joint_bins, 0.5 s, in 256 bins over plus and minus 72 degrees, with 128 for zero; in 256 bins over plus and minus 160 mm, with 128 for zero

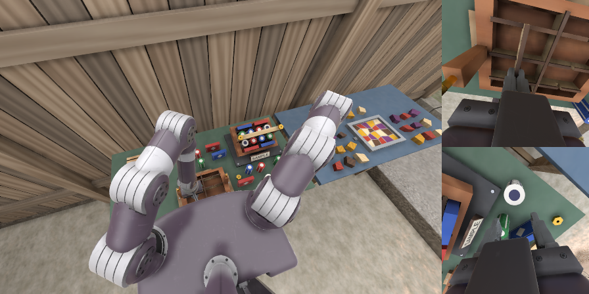R joints 54 56 20 81 0 22 -8, 312 -541 100, 0 0 -100, -72 -69 0, 57. L joints -38 55 21 120 0 -17 37, 258 37 71, 0 0 -100, 0 -100 0, 5. Torso joints 886. Base. Camera 7 -24 906, 50 -16 -85, -31 -95 0

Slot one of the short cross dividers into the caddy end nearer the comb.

128 128 128 128 128 128 128 156 128 132 129 125 128 127 128 0 128 128 128 128
